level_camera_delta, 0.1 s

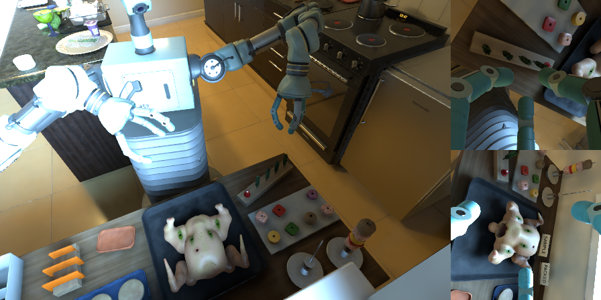R -188 458 463, 77 62 -17, 17 -45 -88, 100, tips 0 -58 147, 50 29 147, -50 29 147. L 170 519 565, -9 90 -42, 11 -41 -91, 30, tips 0 23 147, 20 -11 147, -20 -11 147. Base. Camera 739, -3 74 68, 100 4 0

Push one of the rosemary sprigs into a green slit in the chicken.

R500499500500500500501t500499500i500500500m500500500 L512524509507474512501t500500500i500500500m500500500 B500500500
